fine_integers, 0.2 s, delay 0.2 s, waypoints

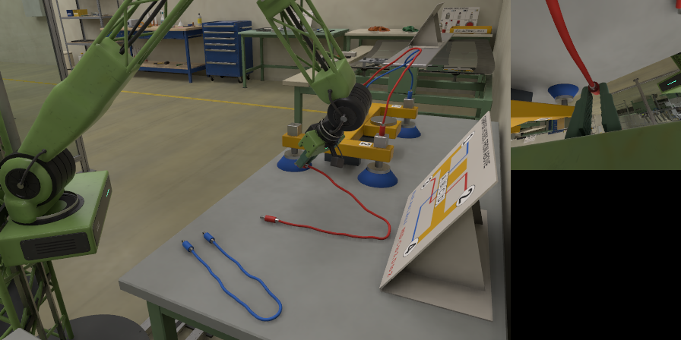R 737 -44 101, -30 54 -79, -88 -47 2, 14. Base. Camera 412 -1002 533, 18 90 -40, 98 -21 -4
73738,-4373,10065,-23131,13966,8098,1416,0,0,0

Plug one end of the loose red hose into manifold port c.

75143,-2634,17065,-25777,13957,5836,0,-10,-21,-3
